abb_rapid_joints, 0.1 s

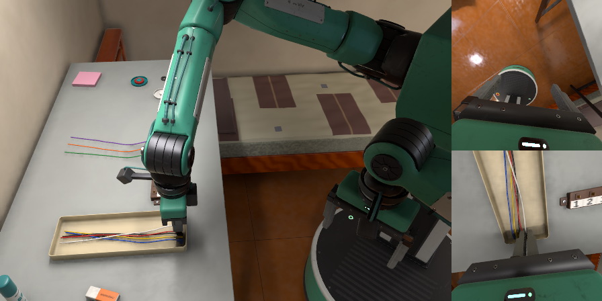R joints -59 132 40 91 111 -64 75, 623 -394 31, 0 -1 -100, -71 -71 0, 4. L joints 90 9 -77 98 -88 103 -91, 497 -66 150, 0 0 -100, 0 -100 0, 110. Torso joints 489. Camera 926 -6 702, -56 -47 -69, -65 76 1
T_ROB_R: MoveAbsJ [-59.5,131.8,39.5,91.4,110.6,-64.3,74.8], vmax, fine, tool0;
T_ROB_R: g_MoveTo 4.4;
T_ROB_L: MoveAbsJ [90.3,9.2,-76.8,98.2,-87.9,103.1,-90.7], vmax, fine, tool0;
T_ROB_L: g_MoveTo 110.0;
Set_torso [489.0];

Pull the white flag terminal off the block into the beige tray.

T_ROB_R: MoveAbsJ [-59.4,131.9,39.6,91.4,110.7,-64.4,74.8], vmax, fine, tool0;
T_ROB_R: g_MoveTo 14.4;
